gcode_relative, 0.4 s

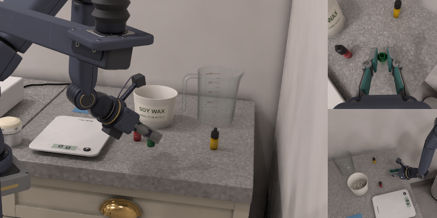R 550 84 56, 82 2 -57, 2 -100 0, 18. Camera -141 -883 566, 56 75 -35, 81 -58 5

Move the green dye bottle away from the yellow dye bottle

G91 G1 X-15.4 Y-8.1 Z-24.1 A-0.1 B-0.2 C0.7 S13.9
